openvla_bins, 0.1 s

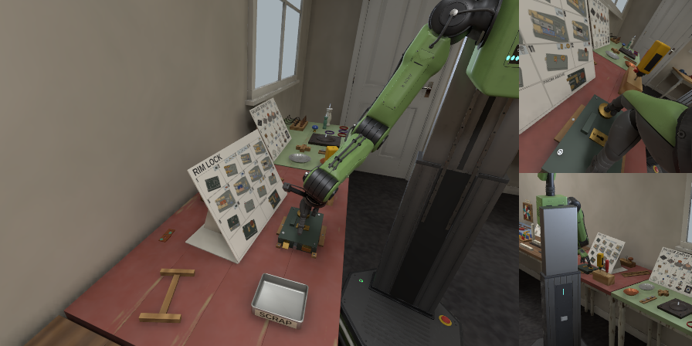R 142 153 792, -15 87 46, 31 -40 86, 96, tips 15 -12 123, 23 106 124, 6 105 125, -10 40 66. Base. Camera 550, 3 -89 -45

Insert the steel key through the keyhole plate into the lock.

128 127 127 128 128 128 243 128 135 129 127 121 129 128 119 128 128 128 128 128 128 128
